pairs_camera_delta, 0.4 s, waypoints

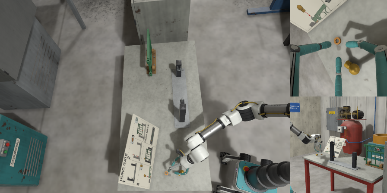R 178 473 1408, -43 54 72, 84 -6 54, 40, tips 0 -27 200, 23 13 200, -23 13 200. Base. Camera 1554, -13 -41 -90

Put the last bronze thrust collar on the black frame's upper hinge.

position x=-39 y=+36 z=+35 rotation rx=-0.1 ry=-0.7 rz=+0.4 grip=-1 thumb thumb_x=+0 thumb_y=+0 thumb_z=+0 index index_x=+0 index_y=+0 index_z=+0 middle middle_x=+0 middle_y=+0 middle_z=+0 | base forward=+0 left=+0 turn_left=+0.0
